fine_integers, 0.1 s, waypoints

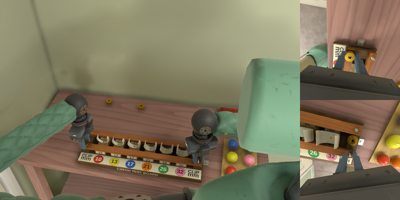R 556 4 64, 0 0 -100, 19 -98 0, 19. L 672 445 63, 0 0 -100, 95 -33 0, 29. Base. Camera -149 222 1022, 74 -4 -67, -6 -100 -1
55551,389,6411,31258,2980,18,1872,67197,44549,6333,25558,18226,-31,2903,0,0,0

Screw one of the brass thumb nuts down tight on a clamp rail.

55484,362,6407,31409,1224,50,2322,67161,44509,6266,26467,16875,-38,1858,6,-7,-5
